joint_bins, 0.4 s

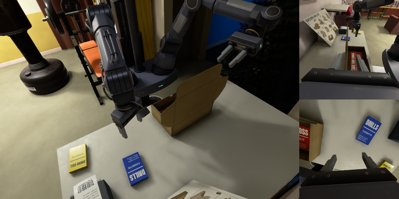R joints -26 35 -40 76 3 73 -37, 534 -258 124, 0 1 -100, 48 -88 -1, 81. L joints -19 34 -48 67 65 100 72, 547 157 280, 8 -88 -47, -100 -8 -3, 44. Torso joints 361. Base. Camera 905 -318 611, -67 26 -69, 44 89 -9

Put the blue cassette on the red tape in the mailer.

157 160 125 74 149 148 166 188 128 128 128 128 128 128 128 101 128 128 128 128
